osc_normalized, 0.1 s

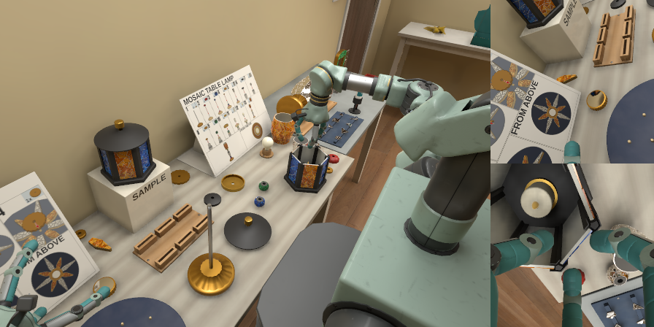R 404 -555 144, 4 0 -100, 56 -83 2, 36, tips 0 -27 147, 22 13 146, -23 13 146. L 518 286 238, 41 -86 -30, -91 -42 -2, 142, tips 0 82 147, 71 -41 147, -71 -41 147. Base. Camera 85 393 767, 41 -68 -60, -84 -55 4

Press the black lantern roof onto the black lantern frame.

[-0.012, 0.136, -0.002, 0.056, -0.055, 0.087, 0.46, 0.000, 0.000, 0.000, 0.000, 0.000, 0.000, 0.000, 0.000, 0.000, 0.000, 0.000, 0.000, 0.000, 0.000, 0.000, -1.00, 0.000, 0.000, 0.000, 0.000, 0.000, 0.000, 0.000, 0.000, 0.000, 0.000, 0.000, 0.000]
